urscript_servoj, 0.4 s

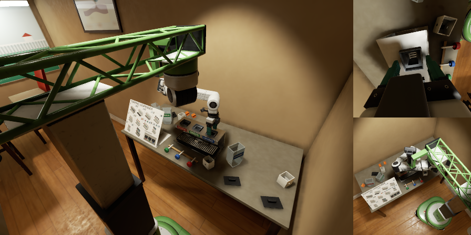R joints -61 76 114 124 -64 -79 22, 623 -14 188, 0 0 -100, -100 0 0, 71. Torso joints 595. Base. Camera -172 -393 890, 63 55 -55, 61 -79 -8
servoj([-1.0628, 1.3243, 1.9876, 2.1603, -1.1245, -1.3786, 0.3818])
rq_move(62)
set_torso([0.595])
set_base([0.000, 0.000, 0.0000])

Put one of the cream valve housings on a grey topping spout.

servoj([-0.8072, 1.3344, 1.9034, 2.1640, -1.1805, -1.4386, 0.4967])
set_base([0.000, 0.000, -0.0001])
